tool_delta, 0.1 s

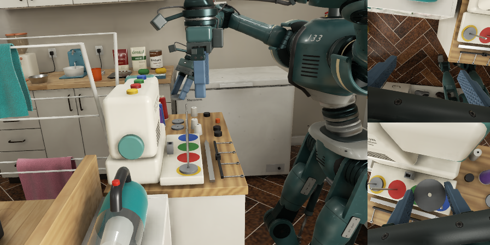R -33 273 1074, -45 87 -21, -42 0 91, 55. L 32 151 664, 0 100 0, 13 0 99, 110. Base. Camera 480, -2 33 94, 100 5 0

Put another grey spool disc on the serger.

R511449511494500510495 L500500501 B500500500
